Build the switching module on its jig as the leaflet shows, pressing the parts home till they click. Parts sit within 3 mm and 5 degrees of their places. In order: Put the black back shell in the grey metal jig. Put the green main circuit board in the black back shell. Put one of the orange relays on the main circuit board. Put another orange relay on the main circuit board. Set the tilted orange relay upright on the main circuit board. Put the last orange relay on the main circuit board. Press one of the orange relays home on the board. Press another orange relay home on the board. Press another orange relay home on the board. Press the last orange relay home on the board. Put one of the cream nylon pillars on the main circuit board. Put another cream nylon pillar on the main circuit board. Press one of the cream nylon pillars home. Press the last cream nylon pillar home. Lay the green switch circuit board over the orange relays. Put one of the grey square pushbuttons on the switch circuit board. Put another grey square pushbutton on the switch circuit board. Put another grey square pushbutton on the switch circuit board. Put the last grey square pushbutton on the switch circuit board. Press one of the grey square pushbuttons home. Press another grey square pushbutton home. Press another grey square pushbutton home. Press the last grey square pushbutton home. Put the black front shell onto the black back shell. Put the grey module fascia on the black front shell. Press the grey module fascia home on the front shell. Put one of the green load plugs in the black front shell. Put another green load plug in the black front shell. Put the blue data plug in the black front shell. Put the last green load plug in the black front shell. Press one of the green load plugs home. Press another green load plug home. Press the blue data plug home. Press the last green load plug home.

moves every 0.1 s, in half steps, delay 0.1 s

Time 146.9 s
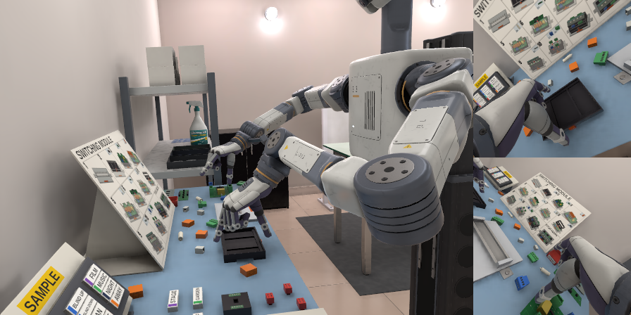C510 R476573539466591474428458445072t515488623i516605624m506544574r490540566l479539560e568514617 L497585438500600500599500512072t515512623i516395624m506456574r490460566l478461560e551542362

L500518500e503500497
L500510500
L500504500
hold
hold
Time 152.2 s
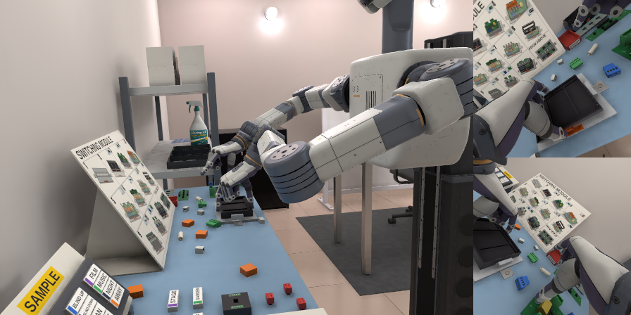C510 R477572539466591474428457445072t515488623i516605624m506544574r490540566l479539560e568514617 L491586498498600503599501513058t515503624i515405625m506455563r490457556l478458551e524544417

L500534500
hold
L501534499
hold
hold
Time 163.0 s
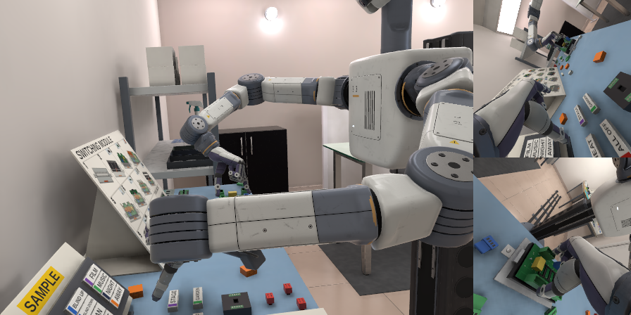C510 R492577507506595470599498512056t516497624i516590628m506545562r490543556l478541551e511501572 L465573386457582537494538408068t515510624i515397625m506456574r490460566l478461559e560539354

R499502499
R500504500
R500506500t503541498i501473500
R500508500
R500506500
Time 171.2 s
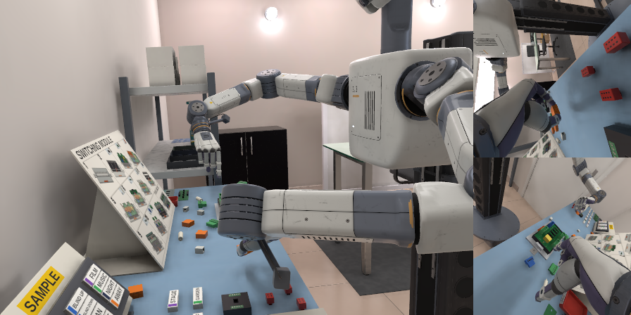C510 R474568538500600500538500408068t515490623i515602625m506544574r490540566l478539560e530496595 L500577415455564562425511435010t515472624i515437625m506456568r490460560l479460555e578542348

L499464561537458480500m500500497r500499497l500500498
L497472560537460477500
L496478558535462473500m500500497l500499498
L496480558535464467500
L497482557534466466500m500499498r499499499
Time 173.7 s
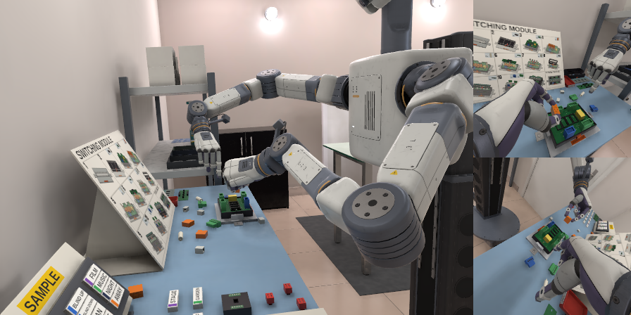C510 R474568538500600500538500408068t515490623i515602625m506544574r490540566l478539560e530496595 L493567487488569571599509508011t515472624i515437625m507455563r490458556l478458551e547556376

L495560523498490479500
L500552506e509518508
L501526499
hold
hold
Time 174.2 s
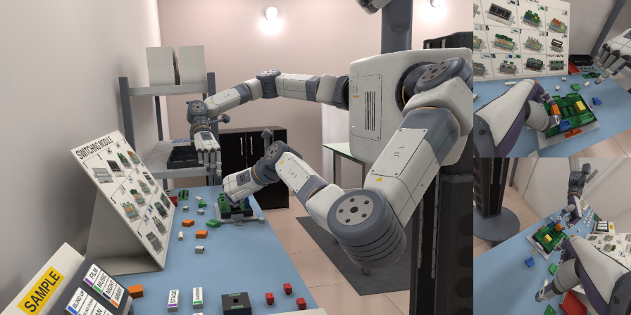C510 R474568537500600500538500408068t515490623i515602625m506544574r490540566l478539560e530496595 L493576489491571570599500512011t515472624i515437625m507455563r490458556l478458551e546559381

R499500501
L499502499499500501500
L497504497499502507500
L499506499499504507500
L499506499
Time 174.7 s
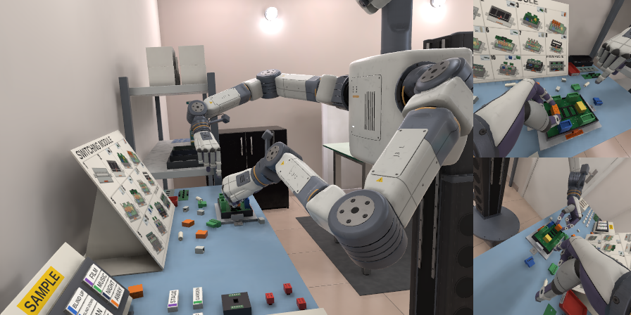C510 R474568538500600500538500408068t515490623i515602625m506544574r490540566l478539560e530496595 L492577489490571570599503511011t515472624i515437625m507455563r490458556l478458551e547560380

L499504501
L499504501
L500504500
L500506500
L500506500
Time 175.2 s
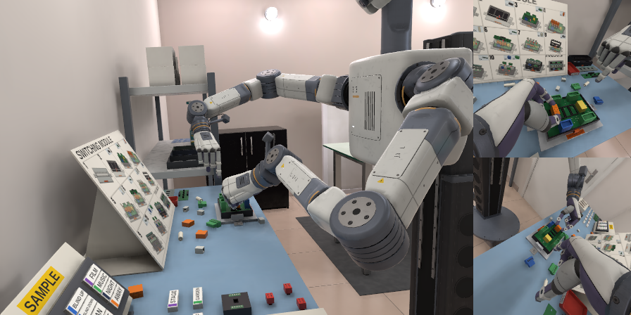C510 R474568538500600500538500408068t515490623i515602625m506544574r490540566l478539560e530496595 L492578489490571570599504510011t515472624i515437625m507455563r490458556l478458551e548560380

L500504500
L500504500
hold
hold
hold
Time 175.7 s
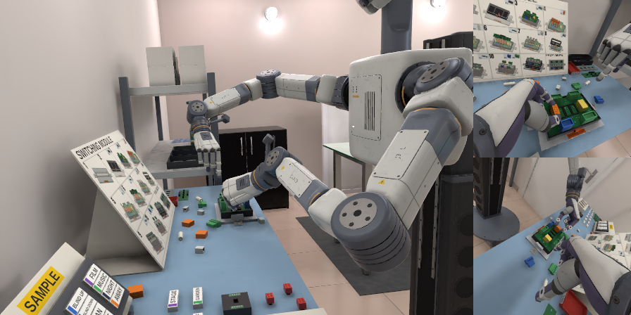C510 R474568538500600500538500408068t515490623i515602625m506544574r490540566l478539560e530496595 L492579489490571570599504510011t515472624i515437625m507455563r490458556l478458551e548561380

Rt500515501i500488501 Lt501491498i501509498
Lt501500500i500501500
Rt500513500i500489500 Lt500502500i500498500
Rt500510500i500492499 Lt500504500i500496500
Rt500512500i500491500 Lt500506500i500494500m500500502r500501502l500501501
Rt500514500i500489500 Lt500507500i500493500m500502506r500503503l501503503
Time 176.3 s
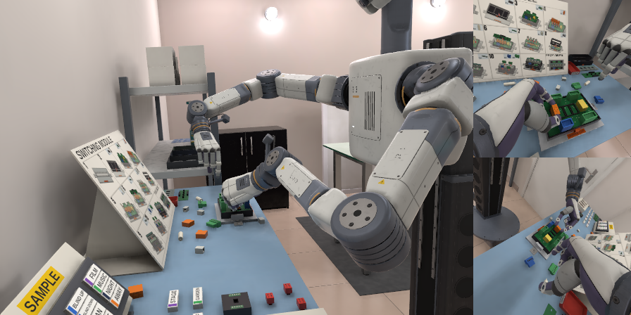C510 R474568538500600500538500408040t515510625i515585626m506544574r490540566l478539560e530496595 L492579489490571570599504511013t515473624i515436625m507455563r490458556l478459551e548561380

Rt500511500i500488500 Li500492500m500501504r500501506l501502505
Rt499500500i500496500 Lt500509501i500491500m500501507r500501504
Rt501509498i501490498m500500499r500500499l501500499 Li499490500r500500503
Rt500502500i500496500m500500501r499500500l501500500 Lt500510501i499489501m500500505r500500502l500499503
Rt500503500r500500501 Lt500511501i498488501r500500502
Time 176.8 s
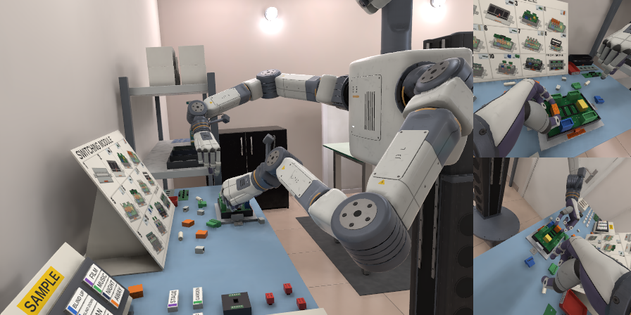C510 R474568538500600500538500408022t515521624i516572625m506544574r490540566l479539559e530496595 L492579489490571570599504511012t515473623i516435624m507456571r490460562l479461556e548561381

Rt500508499i500491499m501500500r500500499 Lt500513502i498487502m499500502r500500502l500500503
Rt502525493i503475492m500500497r500500497l500500498 Li498486502r500500502
Rt500499500i500501500m500501500r500500499l500499500 Lt500514502i498485502r500500502
Rm500500501r500500501l500500501 Lt501516501i498485502m500500501
Ri498516504m500500502 L499498499t501517501i498484502
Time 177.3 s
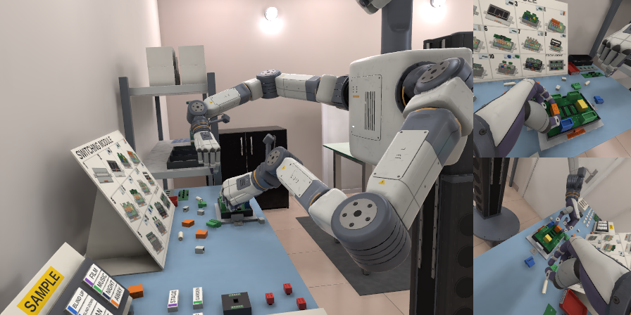C510 R474568538500600500538500408011t516528623i516565624m506544574r490540565l479539559e530496595 L492579489490571570599504511012t515472624i516434624m506457574r490460565l478461559e548561381

L499496499t501518501i498483502
Rt500499500 L500492500t501519502i498482502
L501490499t501519502i497482502
L501484499t502520502i498482502
R501486490497496503500 L501464493500500500500t502521501i497481501
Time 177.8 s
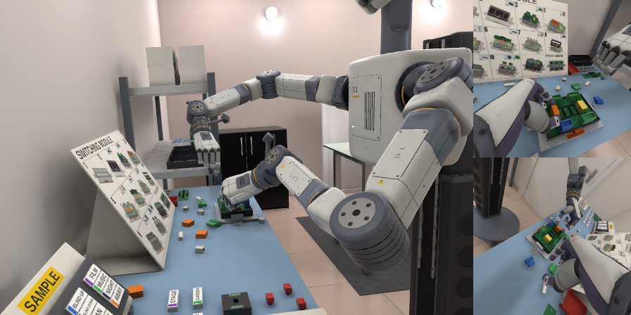C510 R474568538500600500538500408020t515522624i515571625m506544574r490540566l479539560e530496595 L492577489490571570599504511018t514476624i515430626m506457574r490460565l478461559e547560380

R500462473492490506500 L496446483497498500500e481468491
R499452448485480511500 L492438461491492498500t500496500i500505500e479456478
R499460421477470520500 L488442430488486495500t499486500i502513500e488448462
R499480402473464524500 L484456405484482494500t499485499i502514499e502448450
R496494394469462526500 L481468393483478492500t499491499e511450446
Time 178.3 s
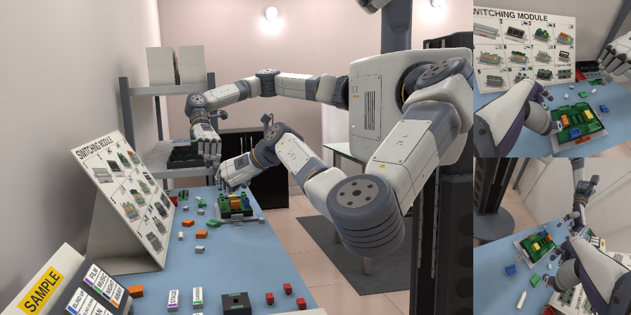C510 R474559522489598483556492418020t515523624i515571625m506544574r490540566l479539560e527496593 L490563476486576563598502519024t515481625i515426626m506457574r490460565l478461559e545549373

R496506391467460527500 L479484392481478491500e519454447
R495516393467460527500 L481500396481478491500
R495522393467458527500 L483516409483482492500
R495528395467460527500 L487536431487486496500
R494536397467460527500 L492538455491490498500
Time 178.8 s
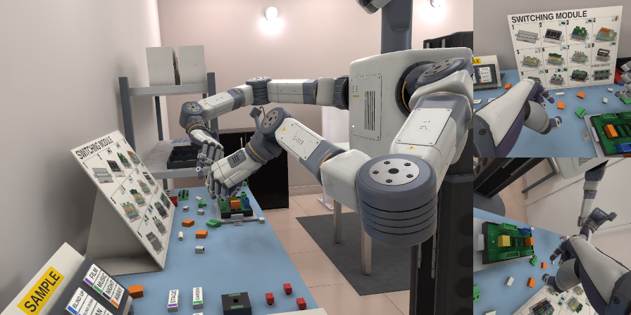C510 R473562492480584450584489448020t515523624i515571625m506544574r490540566l479539560e516505581 L486565450481586548593500536019t515477624i515429625m506457574r490460565l478461559e552542362

R494542400469462526500 L498522482
R494550403470464524500
R494558411473466524500
R495564428477472520500e477554430
R496568448485482513500
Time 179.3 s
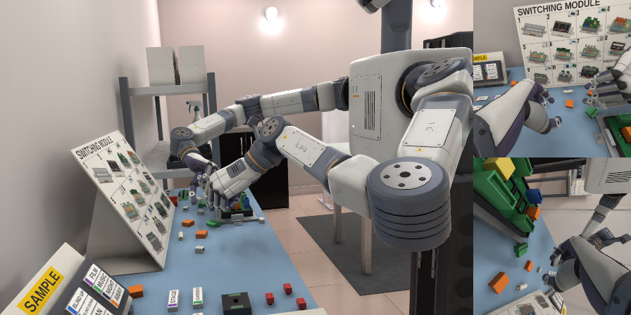C510 R472575467485564424598498479020t515523624i515571625m506544574r490540566l479539560e508521562 L486568448481587546592500538019t515477624i515429625m506457574r490460565l478461559e553543361

R496552472492490509500
R499526489
R500506500
hold
hold
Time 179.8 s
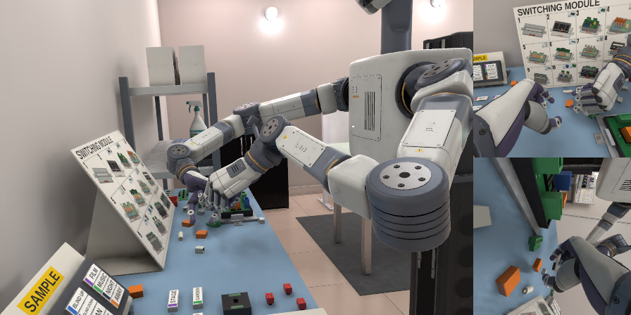C510 R472582463486560421599501483020t515523624i515571625m506544574r490540566l479539560e507526557 L486568448481587546592500538019t515477624i515429625m506457574r490460565l478461559e553543361

hold
R500510500500500497500
R500520500
R501526499
R500524500
R500522500
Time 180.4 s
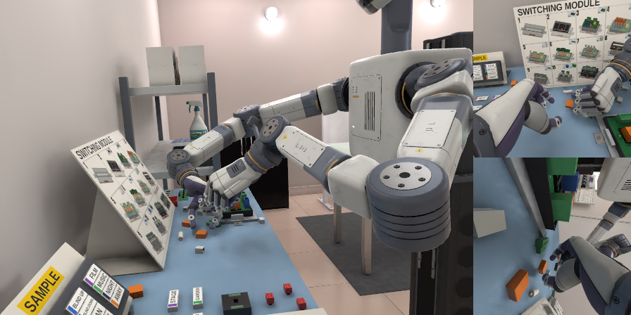C510 R472587463487560421599499483020t515523624i515571625m506544574r490540566l479539560e507528556 L486568448481587546592500538019t515477624i515429625m506457574r490460565l478461559e553543361

R500518500
hold
R500504500
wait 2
Rt500504500i500495500
hold
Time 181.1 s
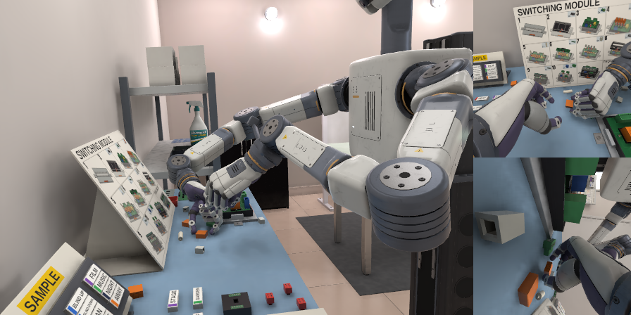C510 R472589463487560421599499483020t515523624i515571625m506544574r490540566l479539560e507530555 L486568448481587546592500538019t515477624i515429625m506457574r490460565l478461559e553543361

Rt500504500
Rt500503500i500495500
Rt500503500i500495500
Rt500503500i500495500
Rt500502500i500497499
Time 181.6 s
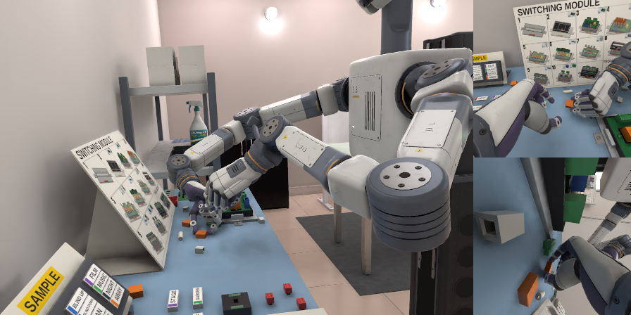C510 R472589463487560421599499483012t515527624i515565626m506544574r490540566l479539560e507530555 L486568448481587546592500538019t515477624i515429625m506457574r490460565l478461559e553543361

Rt500509498i501491497m500500498r500500498l500500498
Rt501515496i502485495m500500497r500500497l501500497
Rt501517495i502485495
R500496500500502497500t502518495i503484495m500500497r500500497l501501497
R503478503501506493500m500500497r500500497
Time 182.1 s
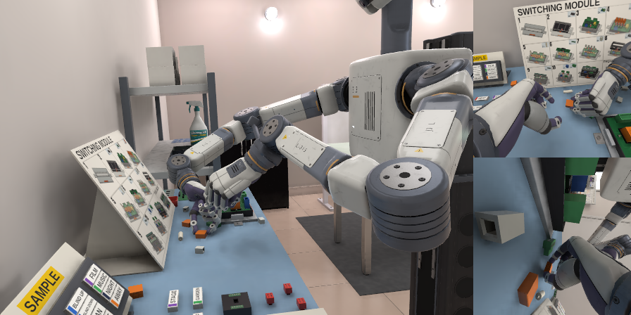C510 R472589463487560421599499483010t515528624i515563625m507544572r490540563l479539557e507530555 L486568448481587546592500538019t515477624i515429625m506457574r490460565l478461559e553543361

R506460508499512486500m500500497l500500498
R509456514497524476500m500500497r500500497l500500498
R512462519497534468500
R515470522498538460500m500500497r500501497l500501498
R515474525498540458500
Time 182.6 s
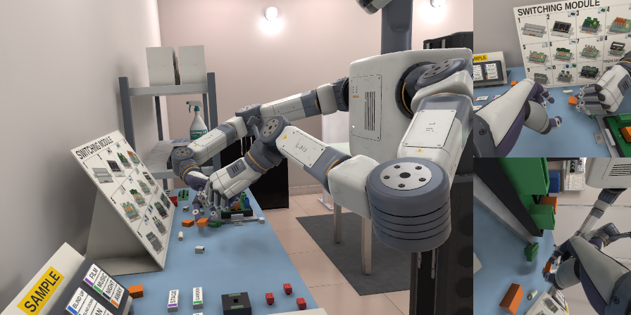C510 R474580466484563424591480464010t515529624i516563625m507544568r490540559l479540554e511527566 L486568448481587546592500538019t515477624i515429625m506457574r490460565l478461559e553543361

R515476525498542458500m500500497r500501498l500501498
R514478523498542458500
R517480523496542456500m500501498r500501499l500501498
R517482523496542456500
R515484525498544458500
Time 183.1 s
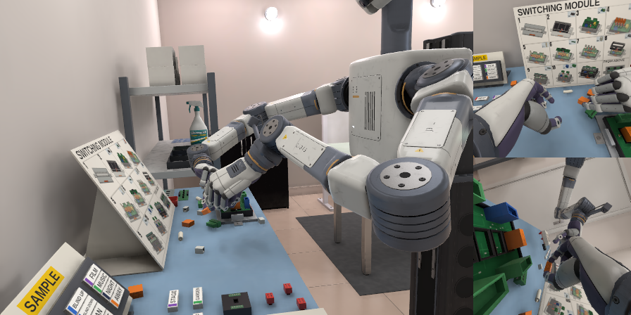C510 R477575472482569430562452438010t515529624i516563625m507544564r490541557l478541552e517526579 L486568448481587546592500538019t515477624i515429625m506457574r490460565l478461559e553543361

R514484523498544458500m500500499r499501499
R514486523498542458500
R514486523498542458500
R514486523497542459500
R514486523497542459500
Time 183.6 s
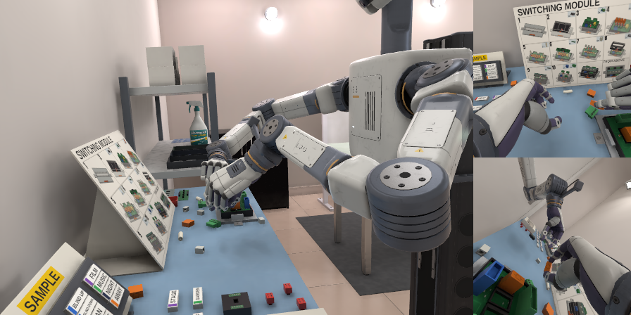C510 R481571479484576437506437423010t515529624i516563625m507545563r490542556l478542551e528523594 L486568448481587546592500538019t515477624i515429625m506457574r490460565l478461559e553543361

R515488525498542458500
R514490523498542458500
R514492523498542458500
R514492523498542458500
R513492525498542458500
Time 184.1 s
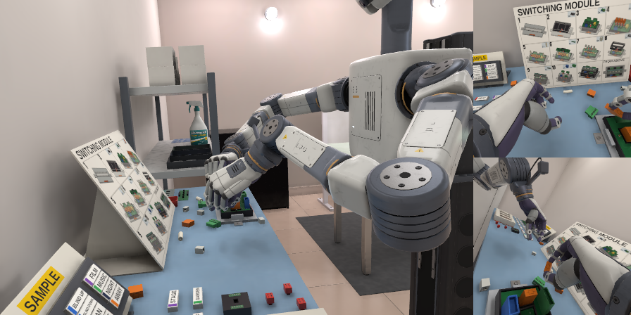C510 R485568486490580440453444432010t515529624i516563625m507545563r490542556l478542551e536518601 L486568448481587546592500538019t515477624i515429625m506457574r490460565l478461559e553543361

R513494525498542458500
R514496523498542458500
R514498523499542456500
R513500525499542456500t503517495r500501500
R513502525498542458500
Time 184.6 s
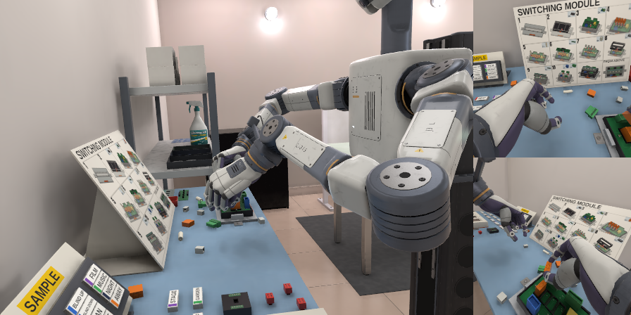C510 R489567492498581441417466455010t515529624i516563625m507545563r490542556l478542551e539514604 L486568448481587546592500538019t515477624i515429625m506457574r490460565l478461559e553543361

R514508523499540459500
R512518522500536462500
R508538515499526475500
R503552508499514486500
R500538503
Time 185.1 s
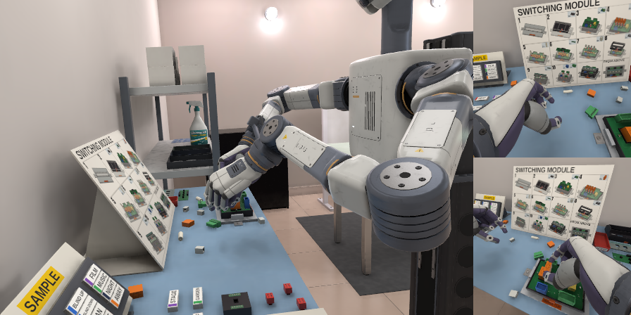C510 R492571497506580440401497486010t516529624i516563625m507545563r490543556l478542551e541513605 L486568448481587546592500538019t515477624i515429625m506457574r490460565l478461559e553543361

R500514500
hold
R501500499
R500500500501500501500
R500502500500500506500
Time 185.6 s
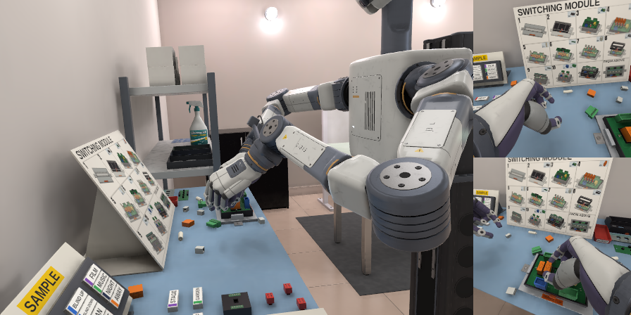C510 R492576498507580440401500488010t516529624i516563625m507545563r490543556l478542551e541516605 L486568448481587546592500538019t515477624i515429625m506457574r490460565l478461559e553543361

R500504500499500510500
R501508499
R500510500499500504500
R500508500
R500506500
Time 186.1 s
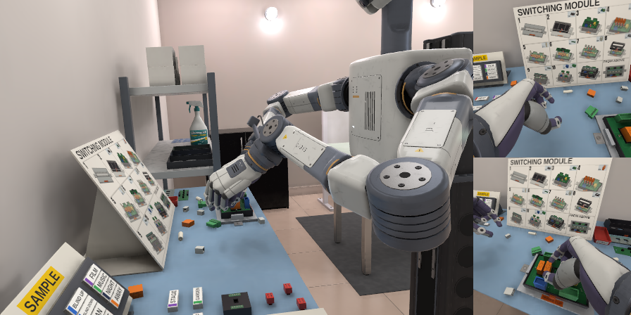C510 R492578497503580440401495488010t516529624i516563625m507545563r490543556l478542551e541518605 L486568448481587546592500538019t515477624i515429625m506457574r490460565l478461559e553543361

R500506500
R500506500
hold
hold
R500498500
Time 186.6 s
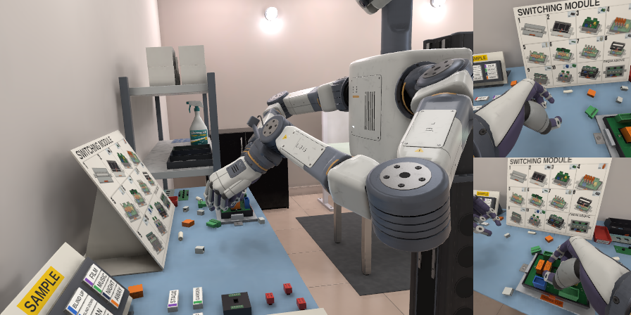C510 R492579498503579439401494488010t517530624i516564626m507545563r490543556l478542551e541519605 L486568448481587546592500538019t515477624i515429625m506457574r490460565l478461559e553543361

R500496500
R500494500
R500492500
hold
hold
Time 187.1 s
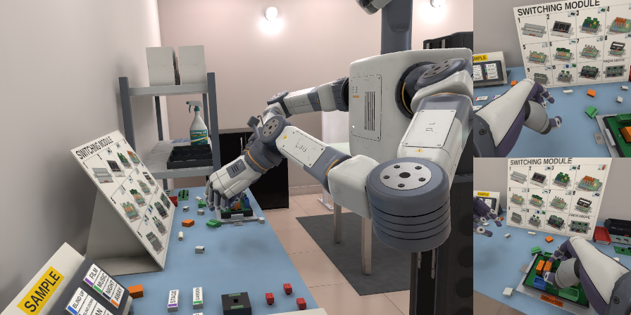C510 R492577497503580439401494488010t517529624i516564626m507545563r490543556l478542551e541518605 L486568448481587546592500538019t515477624i515429625m506457574r490460565l478461559e553543361

hold
R499500501501498499500
R499500501501496496500
R497502500
R499502499t500516495
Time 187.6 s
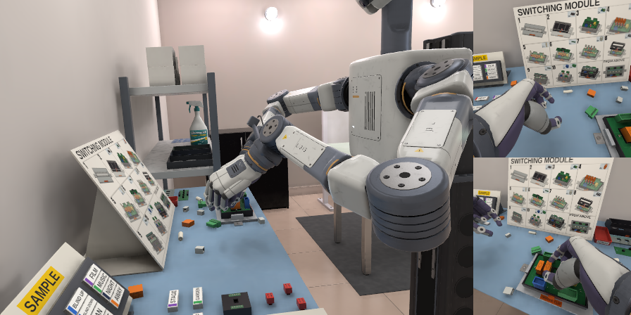C510 R492577498505580440401496487010t517529624i516564626m507545563r490543556l478542551e541517605 L486568448481587546592500538019t515477624i515429625m506457574r490460565l478461559e553543361

R500504500
R500504500
R500506500
R500506500
hold
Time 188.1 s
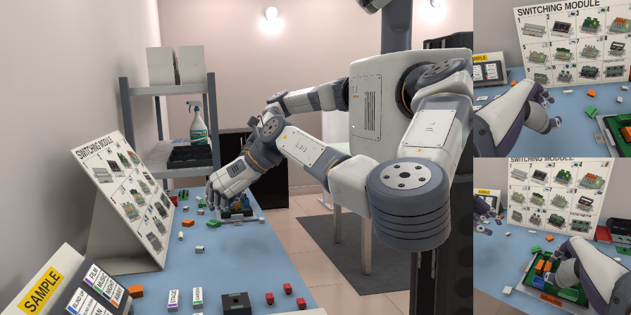C510 R492579498505580440401496487010t516529624i516564626m507545563r490543556l478542551e541518605 L486568448481587546592500538019t515477624i515429625m506457574r490460565l478461559e553543361

hold
hold
Rt500508498i500491498
Rt500499500i500499500
Rt500498500i500502500
Rt500495500i501504500
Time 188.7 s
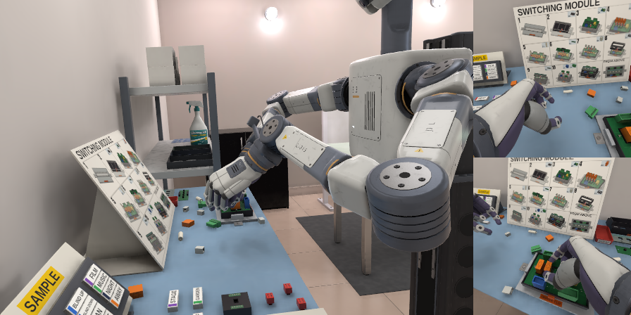C510 R492579498505580440401496487011t516529624i516565626m507545563r490543556l478542551e541518605 L486568448481587546592500538019t515477624i515429625m506457574r490460565l478461559e553543361

Rt500495500i501505500
hold
Rt500494501i500505500
Rt500493501i500506500
Rt499492501
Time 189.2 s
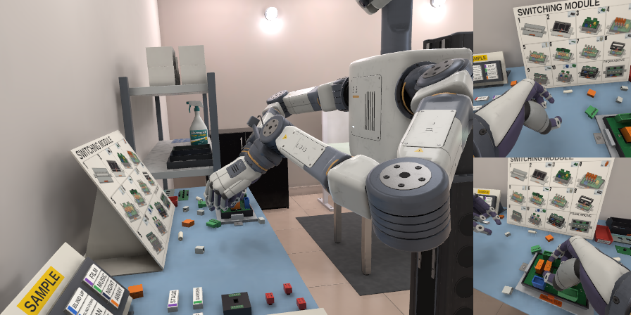C510 R492579498505580440401496487012t517529623i517566625m507545563r490543556l478542551e541518605 L486568448481587546592500538019t515477624i515429625m506457574r490460565l478461559e553543361

Rt499491501i499507501
Rt499490501
R501500499t500489501i499508501
R500498500t500488501i499509501
R500494500t500487502
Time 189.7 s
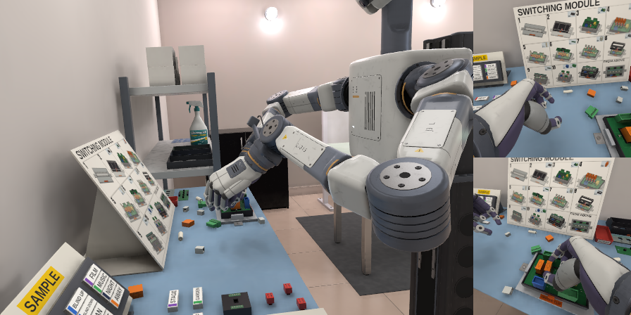C510 R491579498505580440401496487013t516528623i517566625m507545563r490543556l478542551e541518605 L486568448481587546592500538019t515477624i515429625m506457574r490460565l478461559e553543361

R501490499t500487502i499510502
R501484499t500487502i499510502
R497472497504498504500t500487502
R493458493515494508500i500507501e483464492
R484454485525486514500t500499500i500499499m500500502r500499501l500499501e466458480
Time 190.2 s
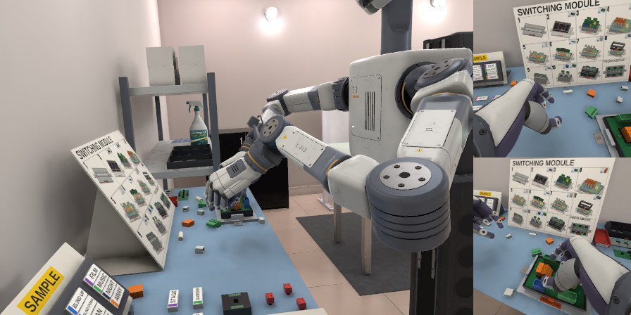C510 R491573497504582443401494485031t516515625i516576627m507545563r490543556l478542551e540514604 L486568448481587546592500538019t515477624i515429625m506457574r490460565l478461559e553543361

R475468477536482522500t500507499i500495499m500499506r500500503e450464468
R469486475544478526500t499509499i499494499r500498506l501498505e442470453
R466492472547476529500m500500506r500499503l501499504e435468444
R466498472548476530500m500500506r500497504l501499506e438470444
R467502470547476532500r500499505e440476435
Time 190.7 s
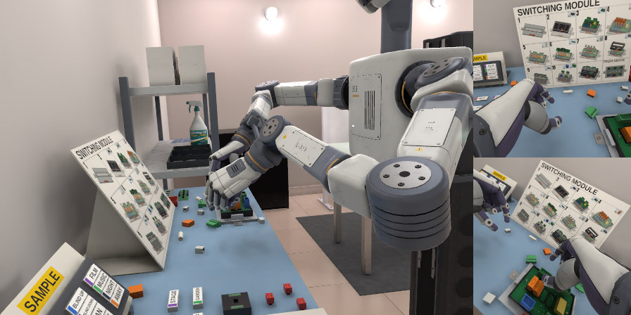C510 R483569492490597477410481461019t515523624i515571626m507544571r490541561l479540556e525505592 L486568448481587546592500538019t515477624i515429625m506457574r490460565l478461559e553542361

R469506472547476532500l500499504e444476431
R468508473548476530500r500500502l500500502
R469512472548476530500m499500501r500500501
R469516472548476530500 L500500500
R470520473548476530500e459484423
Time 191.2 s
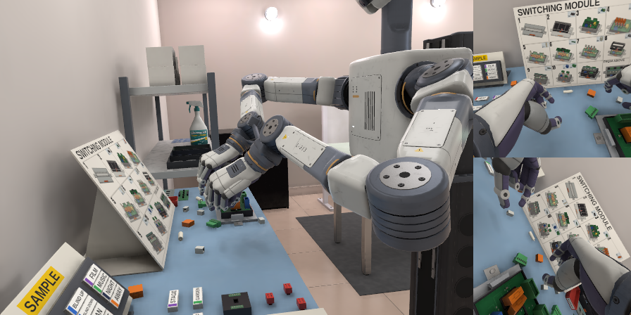C510 R475571487467594510425480437019t515523624i515571626m506544574r490540566l478539559e515500578 L486568448481587546592500538019t515477624i515429625m506457574r490460565l478461559e553543361

R469522475547476529500e463486418
R469524475545476530500e468492417
R471528476544478529500
R473536479541480526500
R478544483535482521500e484540453
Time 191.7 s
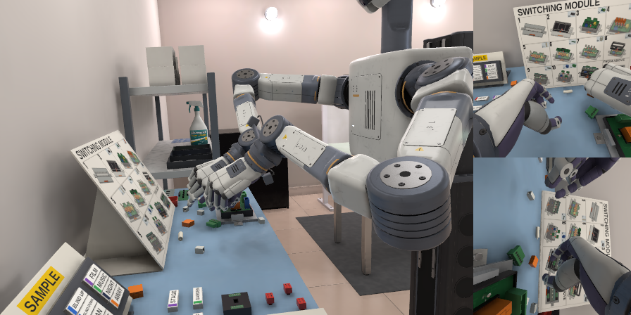C510 R465577480437569536446494416019t515523624i515571626m506543574r490540566l478539560e505499553 L486568448481587546592500538019t515477624i515429625m506457574r490460565l478461559e553543361

R487540488523488516500e490550475
R493522496510494507500
hold
R500498500
hold
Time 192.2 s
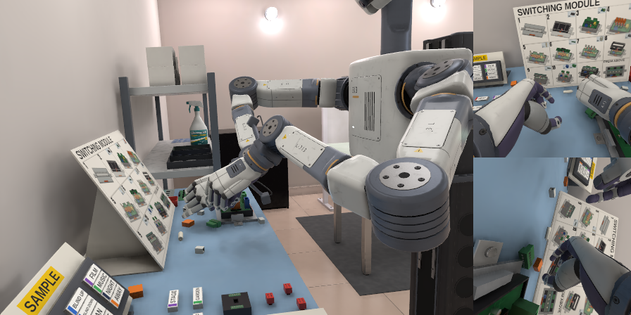C510 R463582479430560539451500413019t515523624i515571626m506543574r490540566l478539560e504505550 L486568448481587546592500538019t515477624i515429625m506457574r490460565l478461559e553543361

hold
R500510500t500499500i500501500
R500522500
R500526500
R500524500
R500522500
